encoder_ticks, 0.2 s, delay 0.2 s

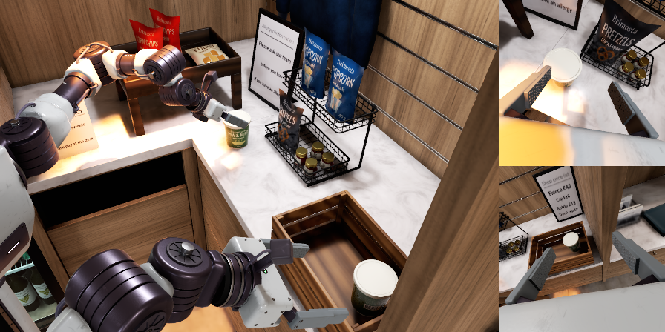R joints 93 12 -54 76 -68 -26 -80, 705 83 350, 66 56 -50, 64 -77 0, 104. L joints 93 106 -81 119 -83 -41 -23, 336 688 158, 38 64 -66, 87 -50 1, 104. Torso joints 788. Camera 721 -264 868, -24 71 -66, 95 33 0
3111,2179,1435,2915,1279,1751,1135,104,3108,3254,1130,3402,1104,1585,1782,104,788

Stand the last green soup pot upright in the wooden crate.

3102,2182,1433,2922,1286,1746,1133,104,3024,3283,1164,3368,1136,1584,1797,104,795
